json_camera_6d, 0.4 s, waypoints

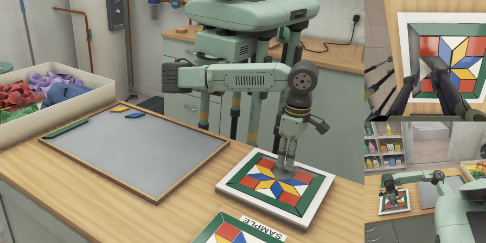R 296 108 934, -1 89 46, -59 37 -72, 26. Base. Camera 576, 1 -89 -46
{"arm": {"position": [0.296, 0.108, 0.934], "rotation": [0.806, 0.283, -0.520, -0.592, 0.366, -0.718], "gripper": 0.026}, "base": [0.000, 0.000, 0.000]}

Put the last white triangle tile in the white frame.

{"arm": {"position": [0.295, 0.110, 0.935], "rotation": [0.805, 0.283, -0.522, -0.594, 0.365, -0.717], "gripper": 0.022}, "base": [0.000, 0.000, 0.000]}
